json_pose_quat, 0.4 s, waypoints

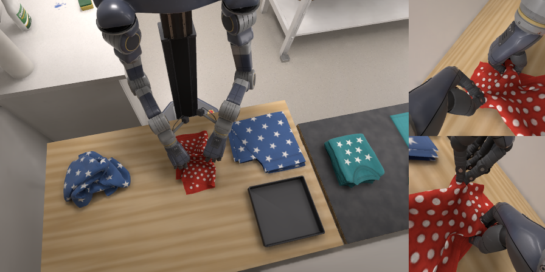R 445 -91 821, 2 1 -100, 91 41 2, 0, tips 15 36 125, 22 51 126, 5 50 126, -13 47 121, -27 49 109. L 459 15 881, -2 -9 -100, -83 56 -3, 0, tips 19 -41 124, 21 -51 126, 8 -50 125, -13 -47 122, -28 -49 109. Base. Camera 781 -87 1852, -39 10 -92, 22 97 1
{"right": {"position": [0.445, -0.091, 0.821], "rotation": [0.004, 0.543, 0.839, 0.010], "gripper": 0.000, "thumb": [0.015, 0.036, 0.125], "index": [0.022, 0.051, 0.126], "middle": [0.005, 0.050, 0.126], "ring": [-0.013, 0.047, 0.121], "little": [-0.027, 0.049, 0.109]}, "left": {"position": [0.459, 0.015, 0.881], "rotation": [0.031, 0.468, -0.882, 0.036], "gripper": 0.000, "thumb": [0.019, -0.041, 0.124], "index": [0.021, -0.051, 0.126], "middle": [0.008, -0.050, 0.125], "ring": [-0.013, -0.047, 0.122], "little": [-0.028, -0.049, 0.109]}, "base": [0.000, 0.000, 0.000]}

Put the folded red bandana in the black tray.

{"right": {"position": [0.447, -0.093, 0.845], "rotation": [-0.011, 0.529, 0.848, 0.018], "thumb": [0.021, 0.078, 0.101], "index": [0.018, 0.027, 0.114], "middle": [0.005, 0.036, 0.118], "little": [-0.028, 0.049, 0.109]}, "left": {"position": [0.459, 0.015, 0.883], "thumb": [0.021, -0.078, 0.102], "index": [0.019, -0.027, 0.114], "middle": [0.005, -0.039, 0.119]}}
